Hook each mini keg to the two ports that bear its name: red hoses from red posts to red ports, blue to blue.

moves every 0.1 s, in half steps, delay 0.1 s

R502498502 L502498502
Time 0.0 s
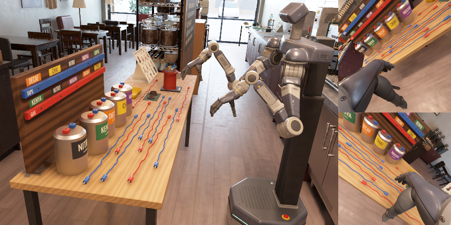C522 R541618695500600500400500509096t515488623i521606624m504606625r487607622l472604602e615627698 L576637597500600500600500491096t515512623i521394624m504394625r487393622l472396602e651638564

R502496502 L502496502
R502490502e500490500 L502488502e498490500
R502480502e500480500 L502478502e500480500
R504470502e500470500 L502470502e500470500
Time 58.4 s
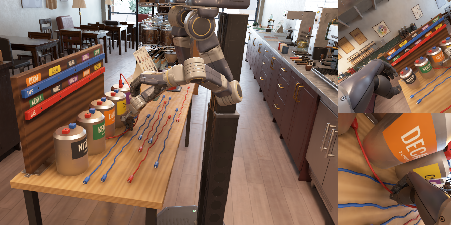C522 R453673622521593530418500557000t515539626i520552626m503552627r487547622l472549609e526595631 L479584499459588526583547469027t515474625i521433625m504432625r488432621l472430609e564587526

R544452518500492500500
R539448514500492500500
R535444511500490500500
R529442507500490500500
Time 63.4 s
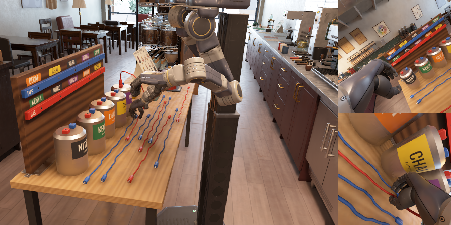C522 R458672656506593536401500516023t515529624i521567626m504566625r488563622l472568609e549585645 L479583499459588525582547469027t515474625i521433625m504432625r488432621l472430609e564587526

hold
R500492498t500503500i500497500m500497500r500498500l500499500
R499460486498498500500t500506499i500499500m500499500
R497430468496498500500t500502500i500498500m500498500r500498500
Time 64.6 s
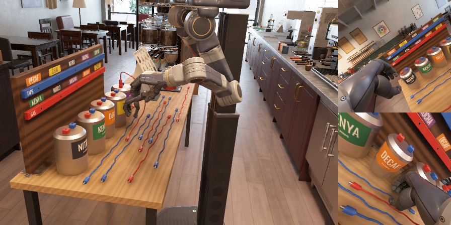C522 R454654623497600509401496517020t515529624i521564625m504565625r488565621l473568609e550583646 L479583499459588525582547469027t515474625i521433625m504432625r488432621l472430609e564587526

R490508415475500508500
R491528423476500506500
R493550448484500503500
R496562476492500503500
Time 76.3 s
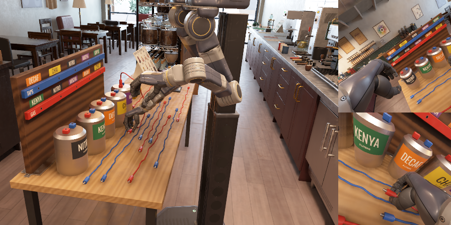C522 R456665602490598483404495528012t514532624i521559626m504558625r487554622l473554609e549587637 L479583499459588526582547469027t515474625i521433625m504432625r488432621l472430609e563587526

R503434508475520492500t504531488i498481492m500491496r500496499
R490436505475524490500t504532487i498480492l500499500
R482436502477526488500
R480434498481528488500t504529489i498481493r501494497l500499500e485510493
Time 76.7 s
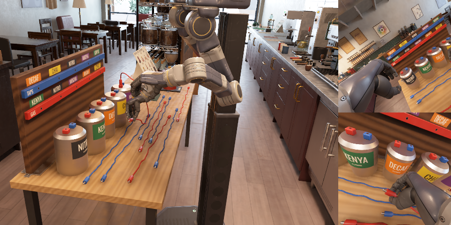C522 R456652603492595468409506541011t514532624i522558626m504558625r487554623l473553609e554583640 L479583499459588526582547469027t515474625i521433625m504432625r488432621l472430609e563587526

R478426496485528487500t503524492i498484494m501493497
R480420496487528489500r501495498
R484418497487532491500t503526490i498483493m500492497l500499500
R490420499485532493500t503525491i498484494m500493497
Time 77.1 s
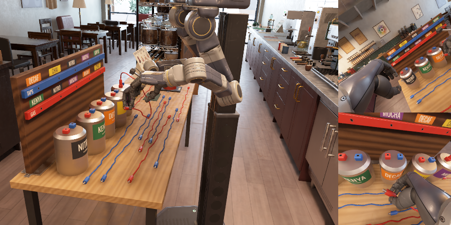C522 R451635602492590458421520558012t514531625i522558627m504558625r487553622l473552609e550586637 L479583499459588525582547469027t515474625i521433625m504432625r488432621l472430609e564587526

R496426500484532497500t503528489i498482493m500492497
R494436503484532501500t504531488i498481493r501495498
R483446508484532501500t503525491i499484494m501493497
R467456511484534501500i499483494
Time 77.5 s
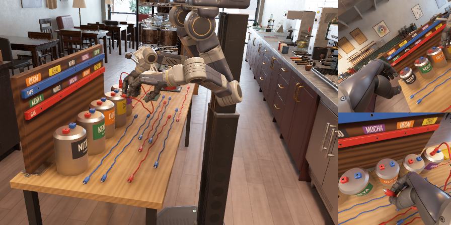C522 R449617602481584450441531574011t515532625i521558627m504557626r488552622l473551609e547588633 L479583499459588526582547469027t515474625i521433625m504432625r488432621l472430609e564587526

R451466515486534503500t503526491r500496498
R441472515490534503500
R439474516492534501500
R439474516494536501500
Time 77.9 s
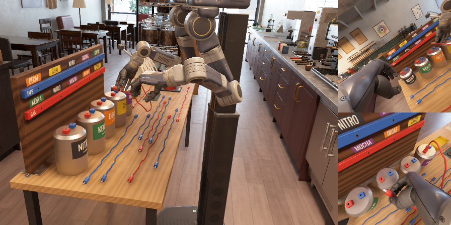C522 R437609605465579449461538584012t515531625i521558627m504557626r487551622l473551609e535593629 L479583499459588525582547469027t515474625i521433625m504432625r488432621l472430609e564587526

R441476515496536502500
R443478513498536502500
R445478511498536500500
R439488512498536498500
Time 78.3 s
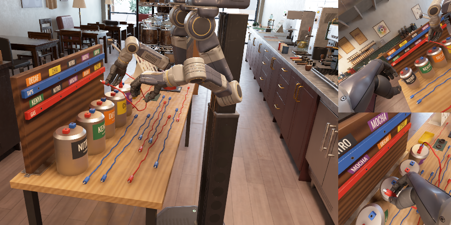C522 R422604608452577459486540591012t515531625i521558627m504557626r487551622l473551609e516596625 L479583499459588525582547469027t515474625i521433625m504432625r488432621l472430609e564587526

R431504514499534492500
R431526516499524486500
R435548516496514480500t503528490i499482493m500492497
R449554513496506478500
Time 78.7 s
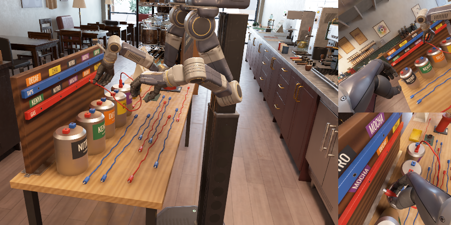C522 R407607612450581469509541591012t515531625i521558627m504557626r487551622l473551609e497594622 L479583499459588525583547469027t515474625i521433625m504432625r488432621l472430609e564587526

R467544511496500482500t503530488i499481492m500491496r501496498
R485528507497498490500t504533486i499479491l500499500
Rt504535485i499478491m501490495r501495498
R504500502500498500500t503532487i499480492m501491496r501496498
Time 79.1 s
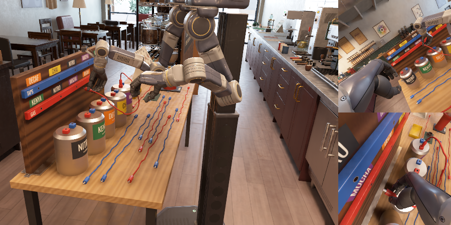C522 R400616614459585467515542590011t515531625i521558627m503556626r487552622l472550609e488591621 L479583499459588525583547469027t515474625i521433625m504432625r488432621l472430609e564586527

Rt502526491i499483494m501493497
hold
R500500500t503527491r500496498
Rm500492497
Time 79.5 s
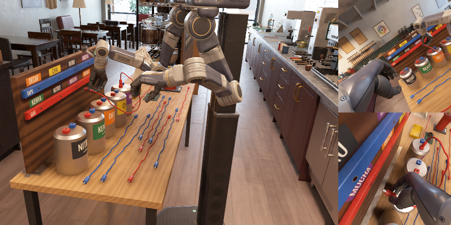C522 R401616614459585467514542590011t515531625i521558627m504557626r488552622l472550609e488591621 L479583499459588525583547469027t515474625i521433625m504432625r488432621l472430609e564586526

hold
hold
hold
R489492507499494490500
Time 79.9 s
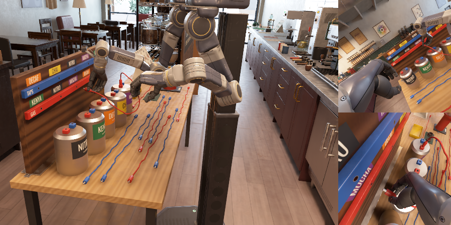C522 R400616613459585467514542590011t515531626i521558627m503556626r487551622l472550609e488591621 L479583499459588526582547469027t515474625i521433625m504432625r488432621l472430609e564586526

R475486510496488478500
R469484513496486474500
R469486513496486478500
R477490508497492486500
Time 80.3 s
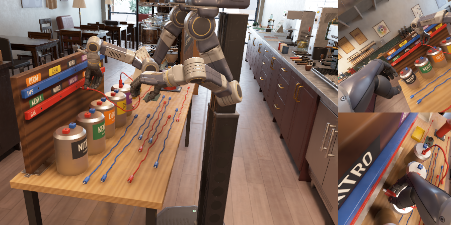C522 R395614615476589462513542590011t515531626i521558627m503556626r487551622l472550609e478586621 L479584499459588525583547469027t515474625i521433625m504432625r488432621l472430609e564587526

R486494505
R490496503
R492498503
R492498503
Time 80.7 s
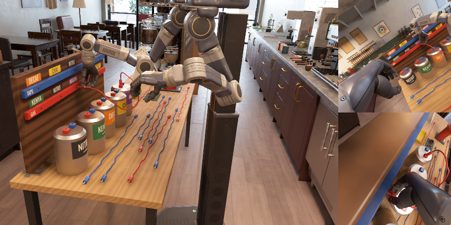C522 R392613616480590460513542590011t515531626i521558627m503556626r487551622l472550609e472582621 L479583499459588526582547469027t515474625i521433625m504432625r488432621l472430609e564586527

R492500503
R492500503500502500500
R490498501500504500500t502528490i499482493l500499500
R492498501500504500500t503531488i499480492m501491496
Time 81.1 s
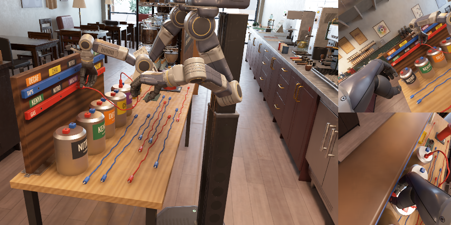C522 R390613617480590461514542590011t514531626i521558627m503556626r487551622l472550609e470581621 L479583499459588526582547469027t515474625i521433625m504432625r488432621l472430609e564586527

Rt504534487i499479492r501496498
Rt505536485i499477491m501490495r501495498
R496498502
Rt506541481i499474489m502488494
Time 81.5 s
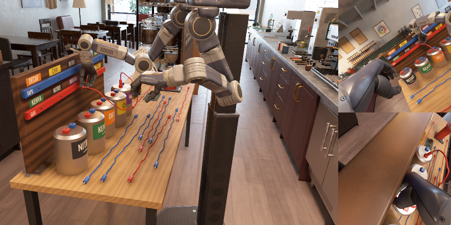C522 R390613616480590461515542589011t514531625i521558627m503556626r487551622l472549609e469580620 L479583499459588526582547469027t515474625i521433625m504432625r488432621l472430609e564587526

Rt507550471i496469484m502485492r502493497
R496496500t508551470i495468484m502484492
R488496501500506498500t508552470
R478496502500512496500
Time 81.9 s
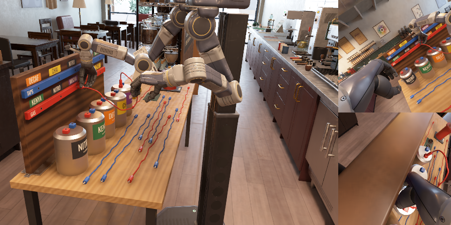C522 R389613617481590461516542589010t515532625i522557627m506557626r488551622l472549609e469580620 L479583499459588526582547469027t515474625i521433625m504432625r488432621l472430609e564587526

R470494501500512498500
R466494501500512498500i496468484
R470496503
R474496502498504504500
